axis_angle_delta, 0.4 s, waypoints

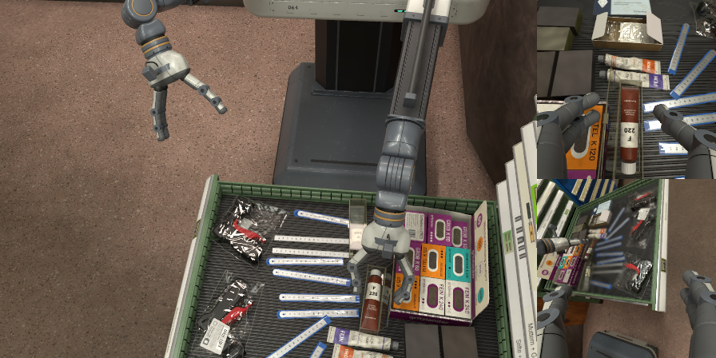R 533 -338 259, 60 45 -67, 19 -89 -42, 126, tips 0 -75 146, 12 74 147, -12 74 147. L 793 73 75, 64 -5 -77, -7 -100 0, 63, tips 0 41 146, 12 -39 147, -12 -39 147. Camera 1305 -4 1185, -56 -13 -82, -13 99 -7

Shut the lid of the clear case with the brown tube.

right position: 0.0 0.0 0.0; rotation: -0.32 -0.95 0.02 0.1
left position: -0.2 -2.4 0.0; gripper: 6.3; index: 0.0 0.0 0.0; middle: 0.0 0.0 0.0
